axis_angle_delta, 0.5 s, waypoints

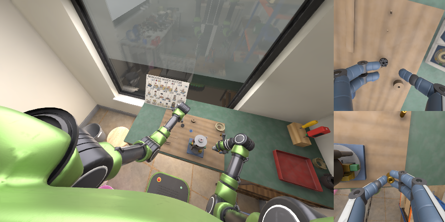R 421 -270 133, 7 -12 -99, 13 -98 13, 3, tips 0 -11 145, 12 9 146, -12 8 146. L 621 53 109, -3 -1 -100, 99 13 -3, 35, tips 0 27 130, 12 -26 131, -12 -26 131. Base. Camera 102 20 947, 54 17 -82, 29 -96 0

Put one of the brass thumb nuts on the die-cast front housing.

right position: -4.1 9.9 8.7; rotation: 0.23 -0.94 0.26 3.7; gripper: 0.0; thumb: 0.0 1.3 -0.6; index: 0.0 -1.2 -0.5; middle: 0.0 -1.2 -0.5
left position: 0.1 0.0 0.0; gripper: 3.5; thumb: 0.0 0.0 0.0; index: 0.0 0.0 0.0; middle: 0.0 0.0 0.0
base: 0.0 0.0 0.0
